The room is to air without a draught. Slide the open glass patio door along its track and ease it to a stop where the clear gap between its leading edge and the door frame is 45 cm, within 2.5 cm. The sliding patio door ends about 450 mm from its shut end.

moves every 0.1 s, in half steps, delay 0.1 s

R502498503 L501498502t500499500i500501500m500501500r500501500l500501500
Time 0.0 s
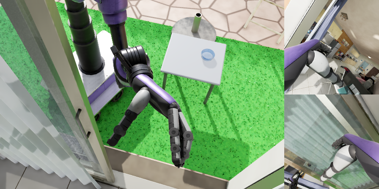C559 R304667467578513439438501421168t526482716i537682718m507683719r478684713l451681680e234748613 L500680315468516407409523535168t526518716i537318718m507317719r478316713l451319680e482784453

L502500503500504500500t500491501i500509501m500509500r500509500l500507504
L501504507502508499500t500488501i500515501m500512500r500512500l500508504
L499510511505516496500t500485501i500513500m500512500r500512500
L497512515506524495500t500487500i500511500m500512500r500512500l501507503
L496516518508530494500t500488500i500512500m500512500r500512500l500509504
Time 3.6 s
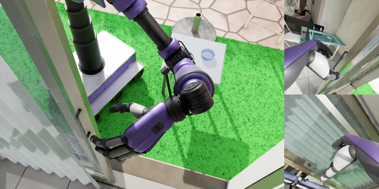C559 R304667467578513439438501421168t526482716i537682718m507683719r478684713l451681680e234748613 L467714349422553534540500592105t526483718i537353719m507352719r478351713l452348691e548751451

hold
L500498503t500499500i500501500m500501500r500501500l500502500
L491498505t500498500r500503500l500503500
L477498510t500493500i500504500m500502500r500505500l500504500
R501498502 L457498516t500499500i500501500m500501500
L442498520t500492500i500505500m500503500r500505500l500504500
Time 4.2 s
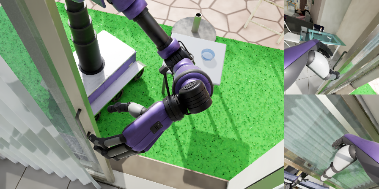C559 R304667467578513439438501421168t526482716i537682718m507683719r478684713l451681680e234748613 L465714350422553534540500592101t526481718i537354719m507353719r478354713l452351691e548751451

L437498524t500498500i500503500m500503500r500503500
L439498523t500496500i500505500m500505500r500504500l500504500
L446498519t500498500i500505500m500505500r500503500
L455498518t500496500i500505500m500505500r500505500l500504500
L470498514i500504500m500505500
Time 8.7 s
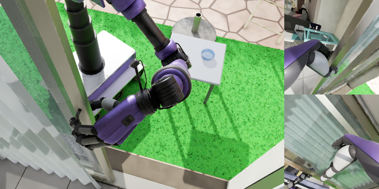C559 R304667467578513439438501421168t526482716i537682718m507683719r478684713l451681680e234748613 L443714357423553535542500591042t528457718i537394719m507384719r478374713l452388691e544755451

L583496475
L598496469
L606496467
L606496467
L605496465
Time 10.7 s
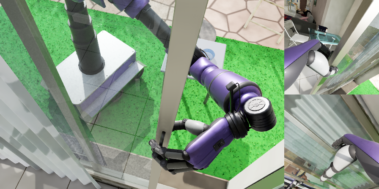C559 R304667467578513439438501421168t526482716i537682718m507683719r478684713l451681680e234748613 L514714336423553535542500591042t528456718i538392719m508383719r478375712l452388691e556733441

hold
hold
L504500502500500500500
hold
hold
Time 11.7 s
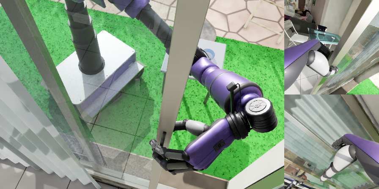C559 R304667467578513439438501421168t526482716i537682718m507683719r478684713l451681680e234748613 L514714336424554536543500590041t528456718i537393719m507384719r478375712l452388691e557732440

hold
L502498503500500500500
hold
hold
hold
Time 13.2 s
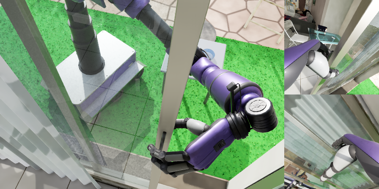C559 R304667467578513439438501421168t526482716i537682718m507683719r478684713l451681680e234748613 L514714336424554536543500590081t527473718i537369719m507364719r478355713l452362691e557732440

Lr500504500
Lr500506500
L507498499500498500500t500504500i500495500m500495500r501500500l500495500
L523496494501492502500t500513500i500487500m500487500r500489500l500487500
L545496492501486502500t500520500i500479500m500480500r500480500l500481498
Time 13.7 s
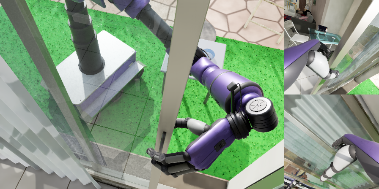C559 R304667467578513439438501421168t526482716i537682718m507683719r478684713l451681680e234748613 L515714335424554535542500591092t526477718i537359719m507359719r478357713l451354691e557732440

L563496496499482498500t500516500m500484500r500485500
L576496509498480497500l500494498
L582494532499478496500
L580494559499478496500
L569492583499478496500
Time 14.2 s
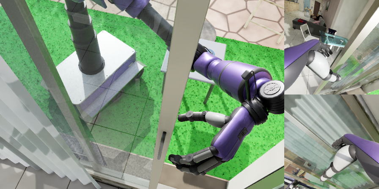C559 R304667467578513439439501421168t526482716i537682718m507683719r478684713l451681680e234748613 L534713337419555519522499598130t526496718i537340719m507340719r478339713l451337688e559735447

L554490597500480497500e506540569
L542490605500484497500
L536490607502488499500
L533490609503488500500
L530490609503490500500
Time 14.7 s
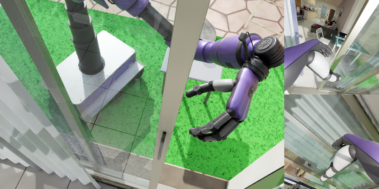C559 R304667467578513439439501421168t526482716i537682718m507683719r478684713l451681680e234748613 L547711363419559498498501600130t526496718i537340719m507340719r478339713l451337688e559749470

L526490607502492499500
L521490598503494500500e503510556
L519492585503496500500e519494579
L515494567503500500500e529480584
L509494544502502503500e524478560
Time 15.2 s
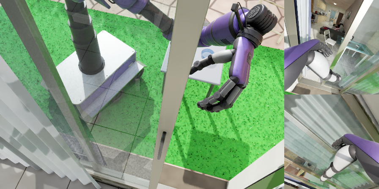C559 R304667467578513439439501421168t526482716i537682718m507683719r478684713l451681680e234748613 L553709388422561486483501599130t526496718i537340719m507340719r478339713l451337688e557756492

L505496522e518482529
L502500509
hold
hold
hold
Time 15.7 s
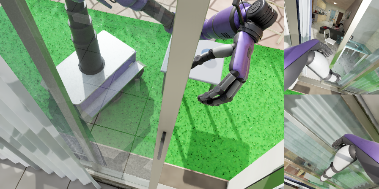C559 R304667467578513439438501421168t526482716i537682718m507683719r478684713l451681680e234748613 L554709392421560487484500599130t526496718i537340719m507340719r478339713l451337688e560754502

hold
hold
hold
hold
hold
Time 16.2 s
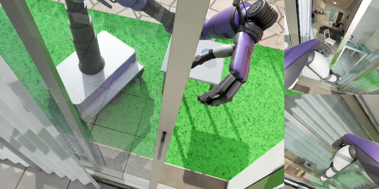C559 R304667467578513439438501421168t526482716i537682718m507683719r478684713l451681680e234748613 L554709392421560488485500599130t526496718i537340719m507340719r478339713l451337688e561753502

hold
hold
hold
hold
hold
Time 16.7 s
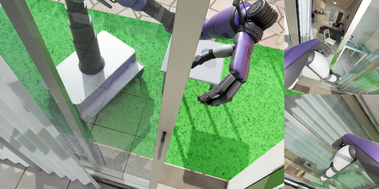C559 R304667467578513439438501421168t526482716i537682718m507683719r478684713l451681680e234748613 L554709392421560488485500599130t526496718i537340719m507340719r478339713l451337688e561753502

done
